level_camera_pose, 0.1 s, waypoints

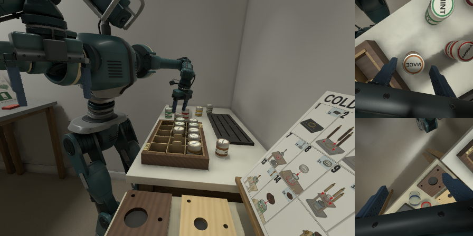R -259 84 362, -1 100 0, 65 0 76, 110. L 23 255 917, -15 97 16, 75 1 66, 66. Base. Camera 347, 2 32 95, 100 -5 0
R435521340499600500565500576110 L506564479485597516575501566066 B500500500

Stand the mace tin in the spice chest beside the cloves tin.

L506566479486598516575500566066
